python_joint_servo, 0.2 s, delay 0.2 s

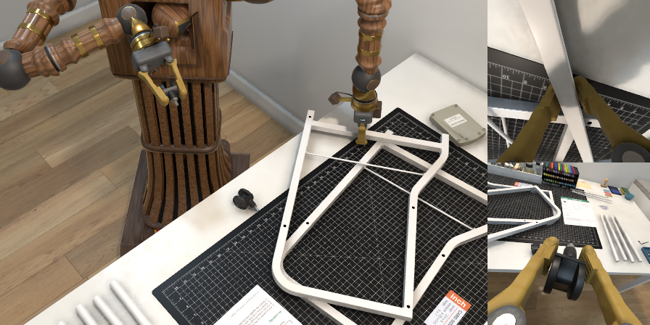R joints 77 19 100 140 20 90 76, 388 60 1033, 75 52 -40, 57 -82 0, 28. L joints 139 42 -39 118 60 2 -33, 241 545 772, 2 12 -99, -99 16 0, 13. Torso joints 350. Camera 1299 253 1878, -65 -2 -76, -5 100 1
right.servo_j([1.352, 0.336, 1.749, 2.444, 0.348, 1.576, 1.319])
right.gripper.move(0.028)
left.servo_j([2.429, 0.726, -0.675, 2.064, 1.048, 0.027, -0.581])
left.gripper.move(0.013)
torso.move(0.350)

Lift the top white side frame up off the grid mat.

right.servo_j([1.352, 0.337, 1.749, 2.446, 0.348, 1.576, 1.319])
right.gripper.move(0.019)
left.servo_j([2.430, 0.714, -0.677, 2.068, 1.054, 0.021, -0.575])
left.gripper.move(0.000)
